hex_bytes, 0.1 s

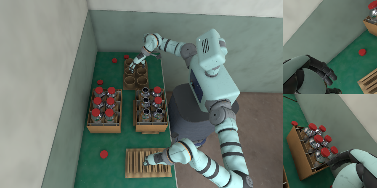R 23 776 685, -1 100 -1, -89 -1 -46, 68, tips 12 -1 105, 20 79 106, 5 79 105. L 94 774 137, 0 100 -1, 98 0 19, 16, tips 12 -26 105, 20 -54 105, 5 -54 106. Base. Camera 1086, 5 84 54, 100 -6 0

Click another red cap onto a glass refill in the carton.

6D07C58047F87F5881285800800800800800800800800800800800800800800800CFB800800800800800800800800800800800800
